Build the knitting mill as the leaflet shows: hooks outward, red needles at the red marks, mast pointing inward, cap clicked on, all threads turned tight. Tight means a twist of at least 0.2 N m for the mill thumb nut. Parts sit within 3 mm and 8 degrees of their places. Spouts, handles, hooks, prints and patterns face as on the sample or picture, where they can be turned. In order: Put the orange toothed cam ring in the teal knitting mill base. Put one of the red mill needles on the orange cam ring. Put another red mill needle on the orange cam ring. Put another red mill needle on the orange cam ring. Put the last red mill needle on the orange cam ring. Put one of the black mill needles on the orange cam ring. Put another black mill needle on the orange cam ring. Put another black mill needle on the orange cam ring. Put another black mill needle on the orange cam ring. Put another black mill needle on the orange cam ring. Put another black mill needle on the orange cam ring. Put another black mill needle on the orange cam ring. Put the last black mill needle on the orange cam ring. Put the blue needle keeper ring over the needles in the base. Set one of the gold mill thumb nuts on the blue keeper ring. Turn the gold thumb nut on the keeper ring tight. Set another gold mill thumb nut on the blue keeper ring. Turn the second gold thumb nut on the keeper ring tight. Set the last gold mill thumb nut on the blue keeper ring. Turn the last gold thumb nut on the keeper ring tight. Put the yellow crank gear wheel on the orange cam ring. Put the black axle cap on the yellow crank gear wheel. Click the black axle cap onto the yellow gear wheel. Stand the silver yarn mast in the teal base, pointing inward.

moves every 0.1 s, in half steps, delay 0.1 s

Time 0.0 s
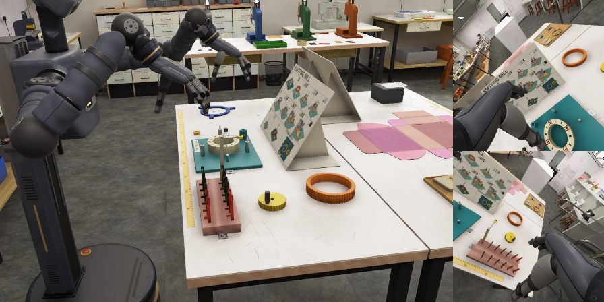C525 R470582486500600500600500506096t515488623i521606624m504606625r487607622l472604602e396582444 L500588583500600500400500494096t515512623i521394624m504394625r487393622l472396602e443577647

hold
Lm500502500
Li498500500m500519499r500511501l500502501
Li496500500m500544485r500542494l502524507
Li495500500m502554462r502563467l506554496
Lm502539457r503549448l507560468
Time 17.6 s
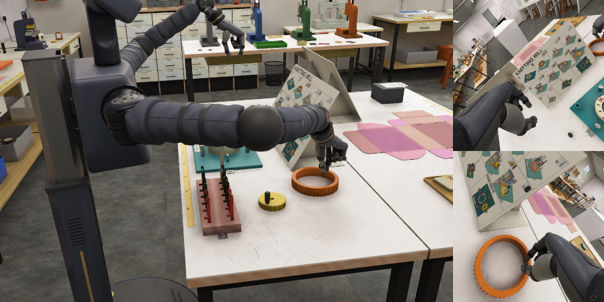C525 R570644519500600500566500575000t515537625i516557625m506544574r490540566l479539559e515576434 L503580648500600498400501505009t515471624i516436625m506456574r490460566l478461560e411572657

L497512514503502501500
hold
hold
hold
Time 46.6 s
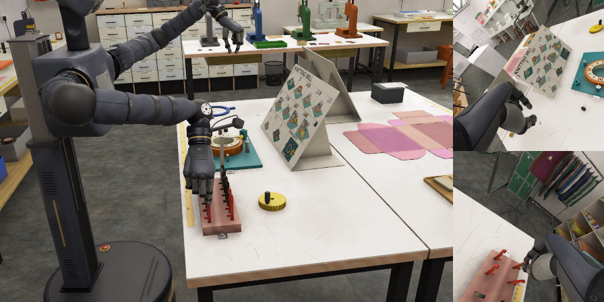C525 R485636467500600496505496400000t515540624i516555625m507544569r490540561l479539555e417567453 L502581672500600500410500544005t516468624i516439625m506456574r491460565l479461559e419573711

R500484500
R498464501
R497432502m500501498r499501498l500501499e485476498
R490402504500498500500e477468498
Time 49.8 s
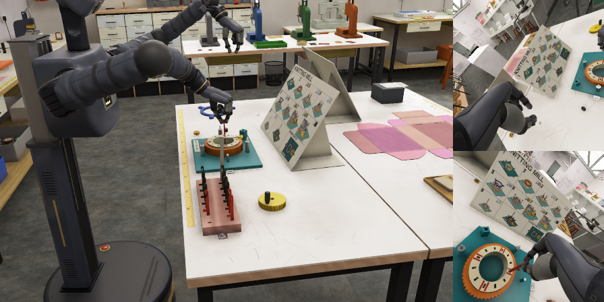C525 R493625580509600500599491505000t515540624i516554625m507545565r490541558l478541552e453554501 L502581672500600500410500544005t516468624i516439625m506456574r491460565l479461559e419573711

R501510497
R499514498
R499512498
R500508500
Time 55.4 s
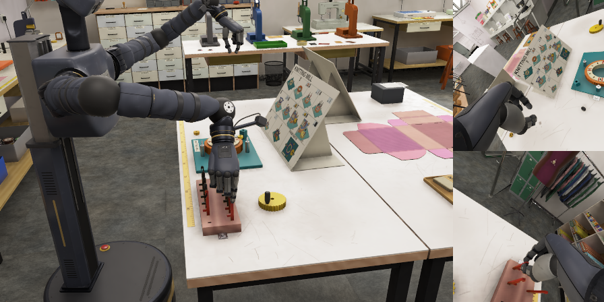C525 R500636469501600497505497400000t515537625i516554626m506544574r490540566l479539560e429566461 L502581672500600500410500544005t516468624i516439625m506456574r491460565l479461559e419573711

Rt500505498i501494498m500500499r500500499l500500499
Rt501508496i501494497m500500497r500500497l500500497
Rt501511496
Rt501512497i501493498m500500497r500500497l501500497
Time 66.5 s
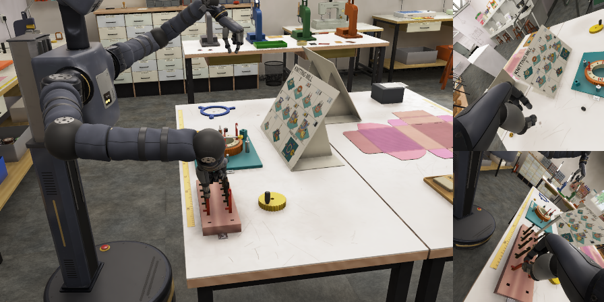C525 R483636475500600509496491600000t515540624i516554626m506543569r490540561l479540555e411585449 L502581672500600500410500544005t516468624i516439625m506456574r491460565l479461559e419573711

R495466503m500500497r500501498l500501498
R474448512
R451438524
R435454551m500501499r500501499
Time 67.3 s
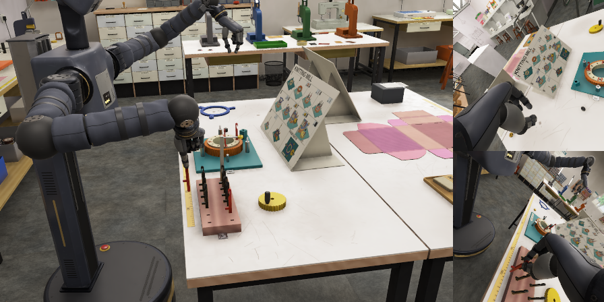C525 R468622496500600508495492600000t515540624i516554626m506545565r490542558l478541553e399582445 L502581672500600500410500544005t516468624i516439625m506456574r491460565l479461559e419573711

R506488629e556494517
R510488627e564494523 Le502500499
R514488626e574492531
R516486625e579490538
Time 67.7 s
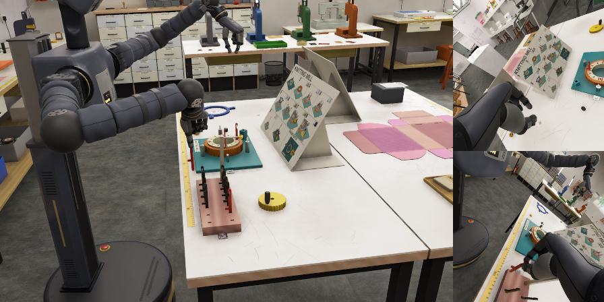C525 R470620524499600508495492600000t515540624i516554626m506545565r490542558l478541553e410581449 L502581672500600500410500544005t516468624i516439625m506456574r491460565l479461559e418572712

R517486627e586490549
R517488627e586488557
R519488626e583484563
R518488624t502508497r500501499e582484573
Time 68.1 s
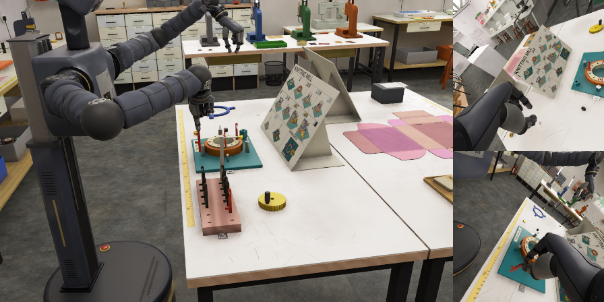C525 R474617551499600508494492600000t515540624i516554626m506545565r490542558l478541553e429578459 L502581672500600500410500544005t516468624i516439625m506456574r491460565l479461559e418573711

R519488626e578484581
R519492626e573480591
R517500620
R513522591
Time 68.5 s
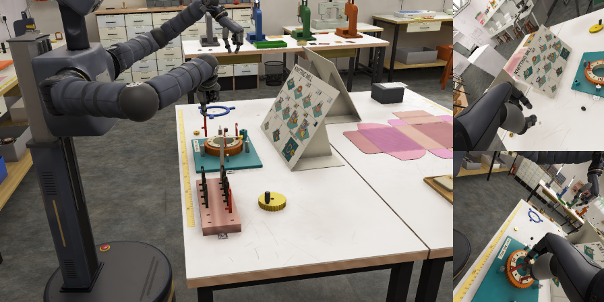C525 R477615579499600508494492600000t515540624i516554626m506545565r490543557l478541553e446574477 L502581672500600500410500544005t516468624i516439625m506456574r491460565l479461559e418573711

R509546556
R505548523
R503536505
R502518499
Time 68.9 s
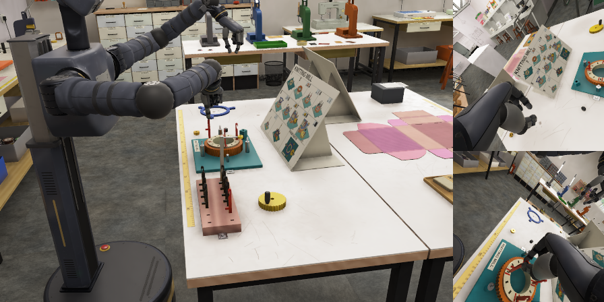C525 R479623589499600508495492600000t515540624i516554626m506545565r490543557l478541553e453577489 L502581672500600500410500544005t516468624i516439625m506456574r491460565l479461559e419573711

hold
hold
hold
hold
R499504498503498501500
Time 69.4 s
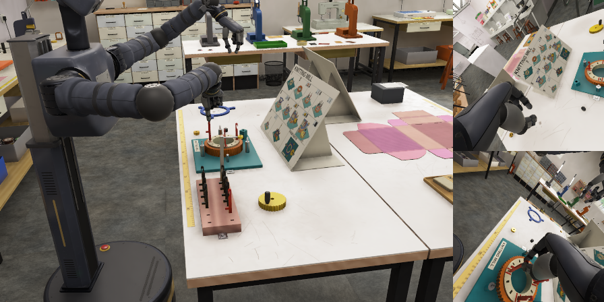C525 R479625589500600509495491599000t515540624i516554626m506545565r490543557l478541553e453578488 L502581672500600500410500544005t516468624i516439625m506456574r491460565l479461559e419573711

R499510498506498501500
R500514500506498501500
R500512500
R500506500
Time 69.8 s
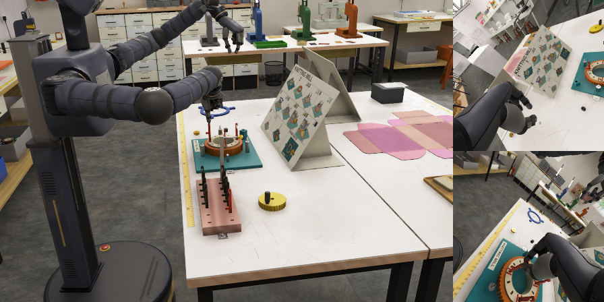C525 R479627589499599511493489599000t515540624i516554626m506545565r490543557l478541553e453581488 L502581672500600500410500544005t516468624i516439625m506456574r491460565l479461559e419573711

R500502500
hold
hold
R500512500e500498500
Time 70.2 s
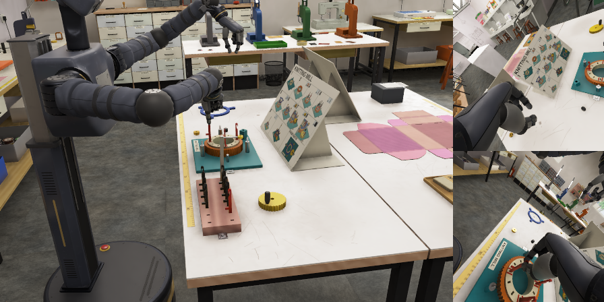C525 R479628589499599512493488599000t515540624i516554626m506545565r490543557l478541553e453582488 L502581672500600500410500544005t516468624i516439625m506456574r491460565l479461559e419573711

R500524500
R500528500
R499528498
R499518498
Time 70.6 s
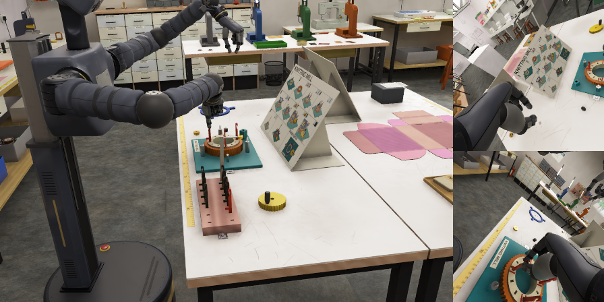C525 R479633589499599512493488599000t515540624i516554626m506545565r490543557l478541553e453583488 L502581672500600500410500544005t516468624i516439625m506456574r491460565l479461559e418573711

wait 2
Rt501505499i501494498
R500500500t500502499i500498499
Rt500499500i500501500
Rt500498500i500502500
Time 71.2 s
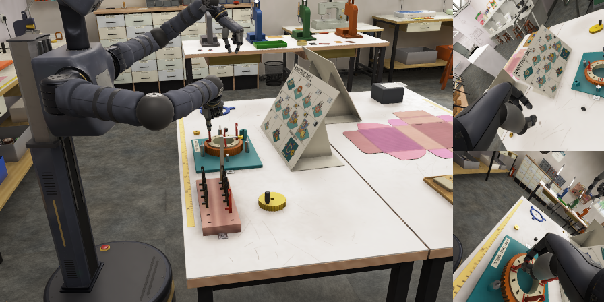C525 R479634589499599512493488599000t515539624i516555626m506545565r490543557l478541553e453584488 L502581672500600500410500544005t516468624i516439625m506456574r491460565l479461559e418573711

Rt500497500i499503500
Rt500496500i499504500
Rt500496500i499505500m500499503r500499502l500500502
Rt500497500m500499505r500497504
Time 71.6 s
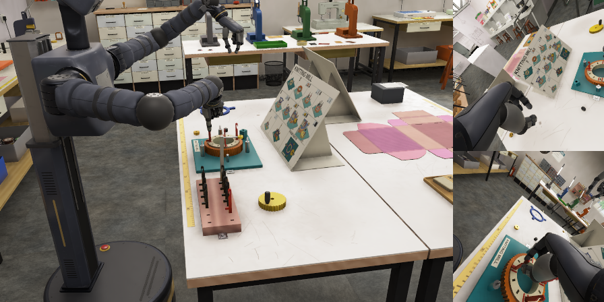C525 R479634589499599512493488599001t515536624i516558626m506545565r490543557l478541553e453584488 L502581672500600500410500544005t516468624i516439625m506456574r491460565l479461559e418573711

Rt500498500i500502500m500501504r500497504l501497503
Rm500501504r500498504l501498503
Rm500500502r500500502l501499503
Rm500500502r500500502
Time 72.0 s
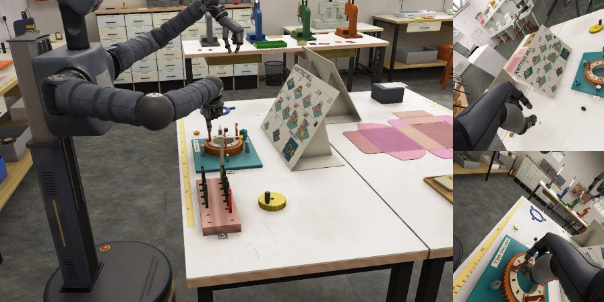C525 R479634589499599512493488599005t515533624i516561626m507545571r490539563l479539557e453584488 L502581672500600500410500544005t516468624i516439625m506456574r491460565l479461559e418573711

R500496500m500500502r500500502l500500502
R500482500
R501464497r500501502
R503436482m500499501l500500501
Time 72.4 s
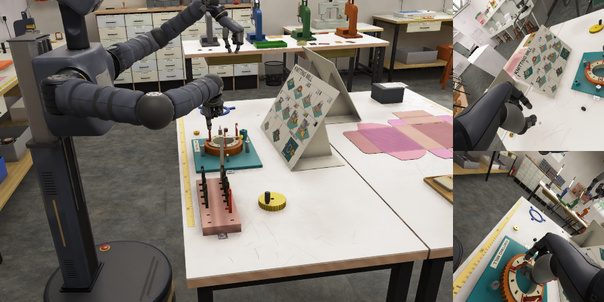C525 R479631589499599512493488599005t515533624i516561626m507544573r490539565l479539559e453584488 L502581672500600500410500544005t516468624i516439625m506456574r491460565l479461559e418573711

R505416463e484456475
R511418431
R516432402t500499500
R520452383498500501500e452490433
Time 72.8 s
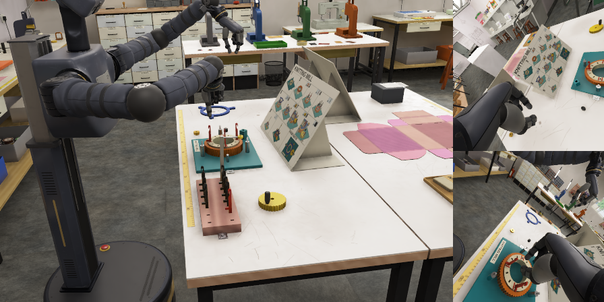C525 R481615578499599512493488599004t515533624i516561626m507543574r490540566l478539560e449577482 L502581672500600500410500544005t516468624i516439625m506456574r491460565l479461559e419574711

R521470377e449496435
R522482374e448502441
R522492374498500501500
R522494374497502499500
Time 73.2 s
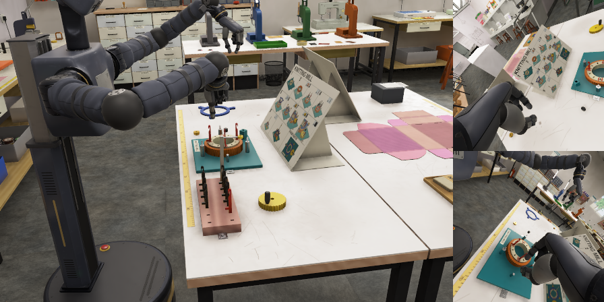C525 R485609551499599511494489599005t515532624i516561626m507543574r490540566l478539560e438576468 L502581672500600500410500544005t516468624i516439625m506456574r491460565l479461559e419573711

R522498374
R522500374e464504470
R522504374e472500478
R522510374e474504481
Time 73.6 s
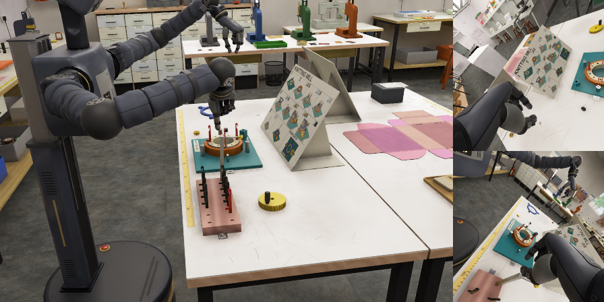C525 R490608524500599511494489599005t515532624i516561626m507543574r490540566l478539560e429578459 L502581672500600500410500544005t516468624i516439625m506456574r491460565l479461559e418572712

R522514374497500499500e480504487
R521522377
R521532380
R520550387
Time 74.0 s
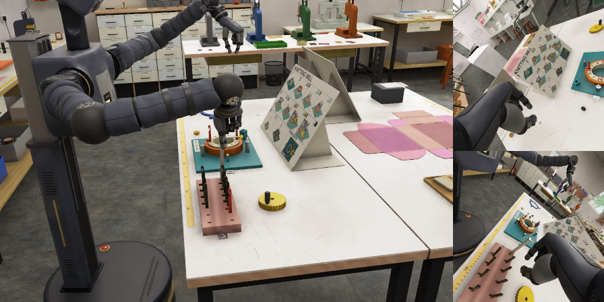C525 R495612497500599510494490599005t515532624i516561626m507543574r490540566l478539560e424579456 L502581672500600500410500544005t516468624i516439625m506456574r491460565l479461559e418573711

R518568403496502500500
R513584435e509522506
R506590465e508524505
R502572489e507520503
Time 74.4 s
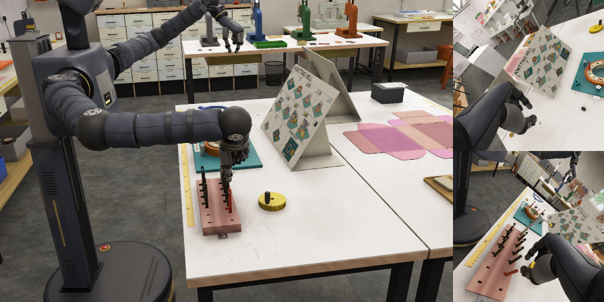C525 R498628478499600509495491599005t515532624i516561626m507543574r490540566l478539560e426584457 L502581672500600500410500544005t516468624i516439625m506456574r491460565l479461559e418573711

R502546499t500504500i500495500
R501520502t500505500
R498504501500500500500t500505500i501494500
Rt500505500i501494500
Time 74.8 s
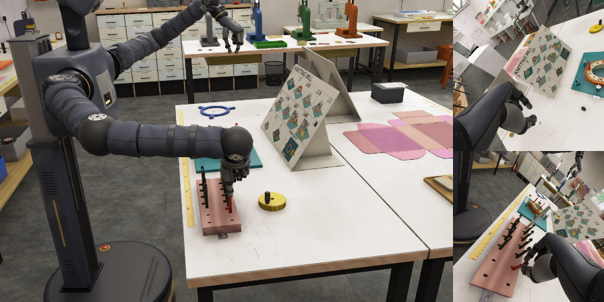C525 R498636478500600509495491600000t515536624i516557626m507543574r490540566l478539560e426587458 L502581672500600500410500544005t516468624i516439625m506456574r491460565l479461559e419573711

Rt500504500i501494500
R500500500i500496499
Rt501504498i501494498r500500499
Rt501508497i501492497m500500497r500500497l501501498
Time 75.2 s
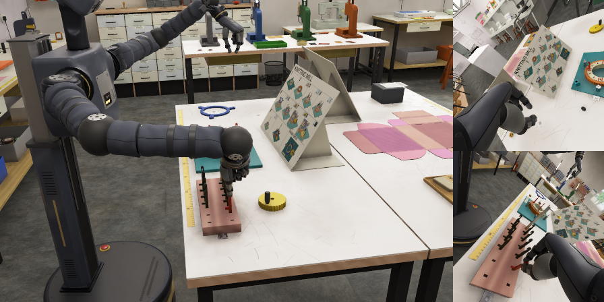C525 R498636478500600509495491600000t515538625i516553626m507543574r490540566l478539560e426587457 L502581672500600500410500544005t516468624i516439625m506456574r491460565l479461559e419573711

hold
Rm500500497r500500497l501500497
Rm500500497r500500497l500500497
Rm500500497r500500497
Rm500500497r500500497l500500498
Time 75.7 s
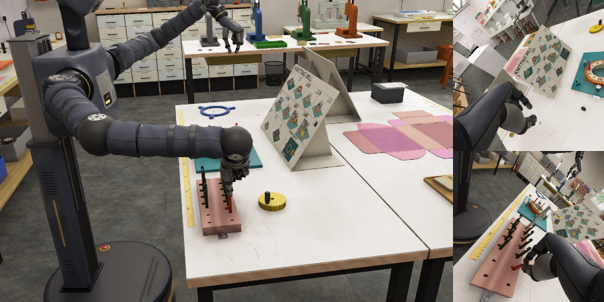C525 R498636478500600509495491600000t515538624i516553626m507544569r490540561l479539556e426587457 L502581672500600500410500544005t516468624i516439625m506456574r491460565l479461559e419573711

R500496500m500500497l500501498
R500484500
R500464500m500501498r499501499l500501498
R498432501
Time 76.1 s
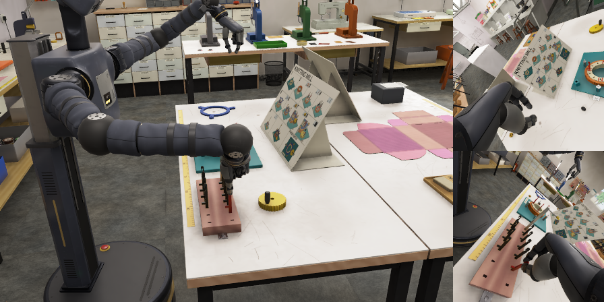C525 R498634478500600509495491599000t515538624i516553626m507544566r490540559l479540553e426586457 L502581672500600500410500544005t516468624i516439625m506456574r491460565l479461559e419573711

R490404504500502500500
R470394512500510500500m500500499r500501499
R450402525500518500500e434468464
R440438550500530500500
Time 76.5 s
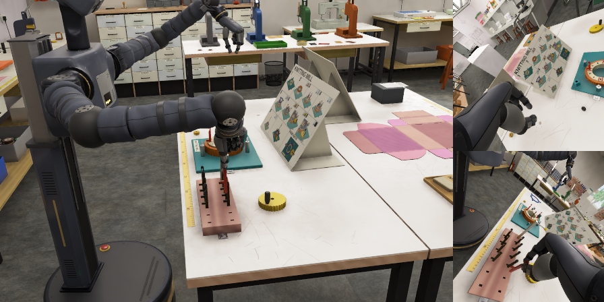C525 R494614480500600508500492600000t515538624i516553626m507545565r490541558l478541552e423581455 L503581672500600500410500544005t516468624i516439625m506456574r491460565l479461559e419573711

R437476576500538500500
R452496600503544501500
R474500619503546501500
R492502629501544502500
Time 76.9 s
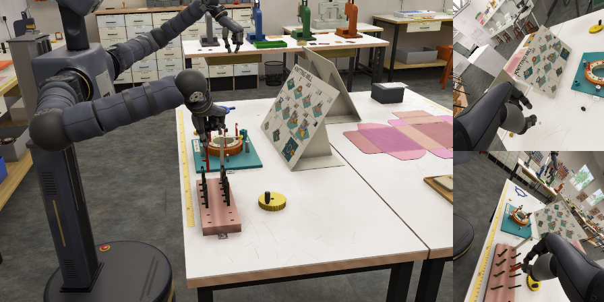C525 R483608497503600508529492595000t515538624i516553626m507544564r490542558l478541552e406579447 L502581672500600500410500544005t516468624i516439625m506456574r491460565l479461559e419573711

R500502630502544499500e519490507
R503502631502544499500e535478513
R504500628502544499500e556476524
R508500628502542499500e576476537
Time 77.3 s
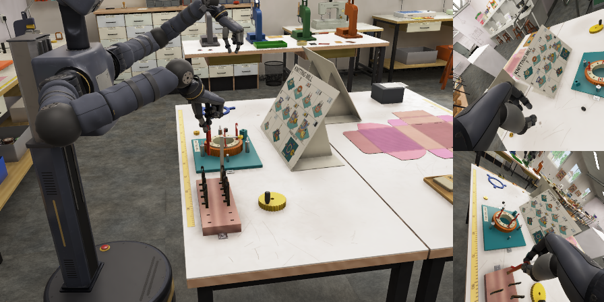C525 R482609525505600506558492581000t515538624i516553626m507544564r490542558l478541552e409577448 L502581672500600500410500544005t516468624i516439625m506456574r491460565l479461559e419573711

R512500630502542499500
R512500630502542499500
R511500628503542501500
R511498628503544501500
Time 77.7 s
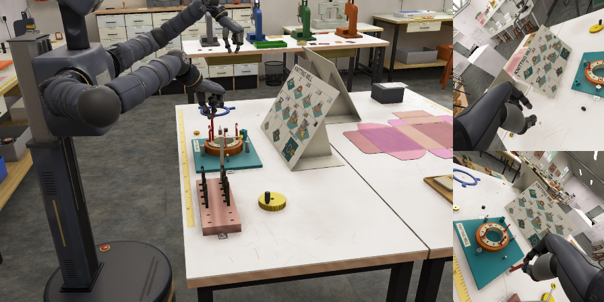C525 R485609553507600505580492559000t515538624i516553626m507544564r490542558l478541552e428571459 L502581672500600500410500544005t516468624i516439625m506456574r491460565l479461559e419573711

R511498628500544500500e601456628
R513500627500542500500e588460641
R511504628502542499500e573470655
R510516627502542499500e557484660
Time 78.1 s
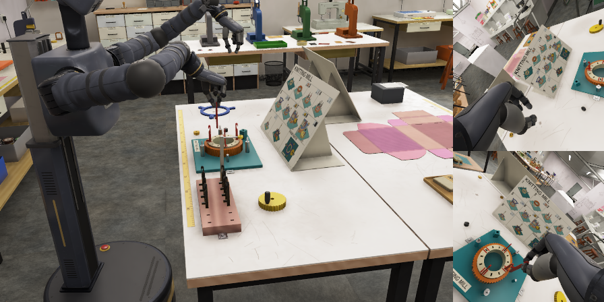C525 R488609581508600502595492531000t515538624i516553626m507544564r490542558l478541552e450563486 L502581672500600500410500544005t516468624i516439625m506456574r491460565l479461559e418572711

R510530619500540500500e542498658
R507550588500528500500
R502566551501516497500
R500562519
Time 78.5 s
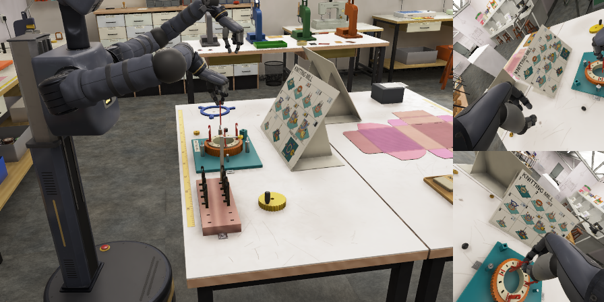C525 R490617603508600500599492507000t515538624i516553626m507544564r490542558l478541552e459562518 L502581673500600500410500544005t516468624i516439625m506456574r491460565l479461559e418572711

R499542503
R499522498
hold
R500500500
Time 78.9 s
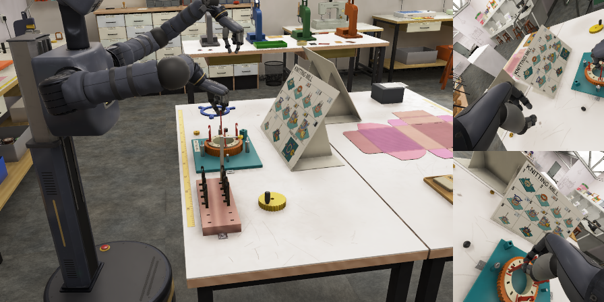C525 R490625604509600500599491505000t515538624i516553626m507544564r490542558l478541552e461568522 L502581672500600500410500544005t516468624i516439625m506456574r491460565l479461559e418572712

hold
hold
hold
hold
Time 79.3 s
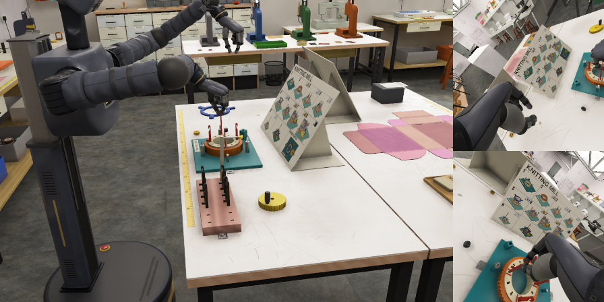C525 R490625604509600500599491505000t515538624i516553626m507544564r490542558l478541552e461568522 L502581672500600500410500544005t516468624i516439625m506456574r491460565l479461559e418572712

R499504498498502501500
R499510498497504499500
R499514498
R499512498
R499508498
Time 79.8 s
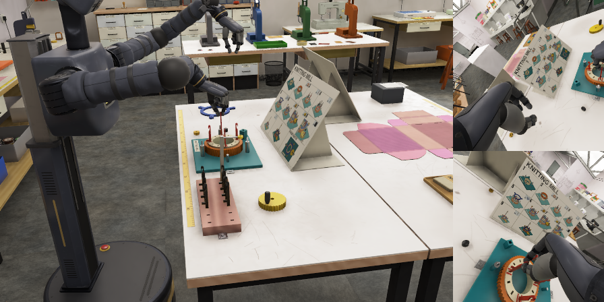C525 R490627604509600499599491504000t515538624i516553626m507544564r490542558l478541552e461569523 L502581672500600500410500544005t516468624i516439625m506456574r491460565l479461559e418572712

hold
R500500500
hold
hold
R500512500t501509497r500501499l500501500e500500500
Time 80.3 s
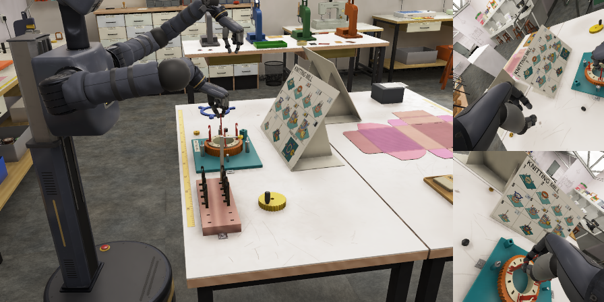C525 R490628604509600499599491504000t515538624i516553626m507544564r490542558l478541552e461569523 L502581672500600500410500544005t516468624i516439625m506456574r491460565l479461559e418572712

R500524500e500504504
R500528500
R500526500
R500518500
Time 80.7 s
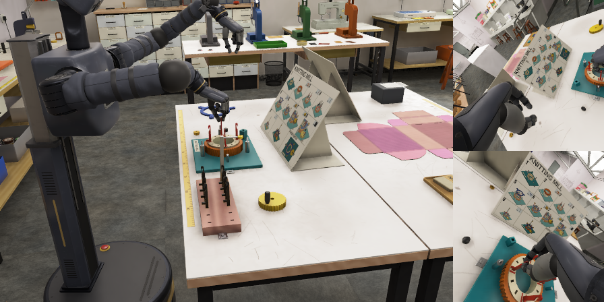C525 R490633604509600499599491504000t515539624i516553626m507544564r490542557l478542552e461570524 L502581672500600500410500544005t516468624i516439625m506456574r491460565l479461559e418573711

hold
hold
R499500498t501506498i501494498
Rt500502500i500498500
Rt500499500i500501500
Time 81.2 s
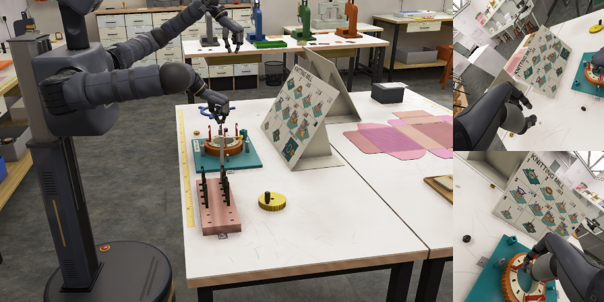C525 R490634604509600499599491504000t515539624i516553626m507544564r490542557l478542552e461572524 L502581672500600500410500544005t516468624i516439625m506456574r491460565l479461559e418573711

Rt500498500i500502500
R500500500t500497499i500503499
Rt501496500i499508501
Rt500495500i499508499m500499504r500500503l500499502
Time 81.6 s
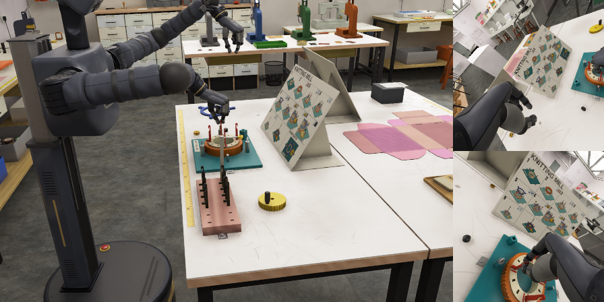C525 R490634604509600499599491504000t515536624i516554626m507544564r490542557l478542552e461572524 L502581672500600500410500544005t516468624i516439625m506456574r491460565l479461559e418573711

Rt500498500i499505499m500500504r500500504l501497503
Rm500500503r500499503l500499503
Rm500500502r500497504l500500502
Rm500500502r500498505l500500502
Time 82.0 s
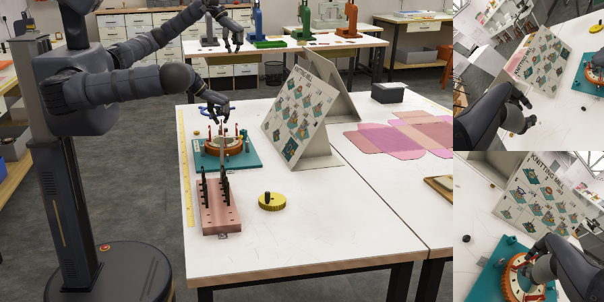C525 R490634604509600499599491504005t515533624i515561625m507544568r490542561l478539555e461572524 L502581672500600500410500544005t516468624i516439625m506456574r491460565l479461559e418573711

Rm500500502
R500496500m499500502l500500502
R500484500m499500502l501500502
R497468495500502500500m500500502r500500501
